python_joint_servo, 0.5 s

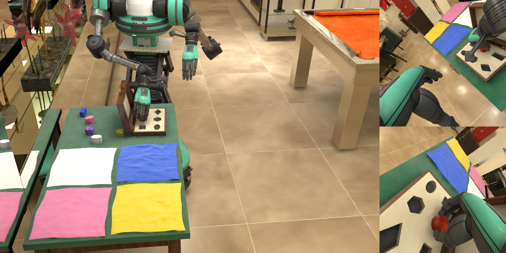R joints 61 -2 -82 65 19 -70 56, 539 111 843, 6 -17 -98, 97 26 2, 30, tips 14 25 124, 21 69 125, 4 71 126, -12 65 122, -27 66 110. L joints -7 35 19 144 37 -96 17, 363 299 1006, 0 0 -100, -100 0 0, 96, tips 15 12 123, 21 -106 124, 4 -106 125, -13 -107 122, -28 -104 102. Torso joints 315. Base. Camera 2133 555 1806, -84 -11 -53, -13 99 0
right.servo_j([1.065, -0.031, -1.425, 1.134, 0.339, -1.214, 0.981])
right.gripper.move(0.030)
right.move_thumb(0.014, 0.025, 0.124)
right.move_index(0.021, 0.069, 0.125)
right.move_middle(0.004, 0.071, 0.126)
right.move_ring(-0.012, 0.065, 0.122)
right.move_little(-0.027, 0.066, 0.110)
left.servo_j([-0.129, 0.605, 0.336, 2.505, 0.654, -1.676, 0.302])
left.gripper.move(0.096)
left.move_thumb(0.015, 0.012, 0.123)
left.move_index(0.021, -0.106, 0.124)
left.move_middle(0.004, -0.106, 0.125)
left.move_ring(-0.013, -0.107, 0.122)
left.move_little(-0.028, -0.104, 0.102)
torso.move(0.315)
base.move(0.000, 0.000, 0.000)

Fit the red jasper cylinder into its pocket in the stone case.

right.servo_j([1.064, -0.031, -1.424, 1.133, 0.338, -1.214, 0.980])
right.gripper.move(0.038)
right.move_thumb(0.014, 0.020, 0.125)
right.move_index(0.021, 0.074, 0.125)
right.move_middle(0.004, 0.074, 0.126)
right.move_ring(-0.012, 0.068, 0.122)
right.move_little(-0.027, 0.071, 0.110)
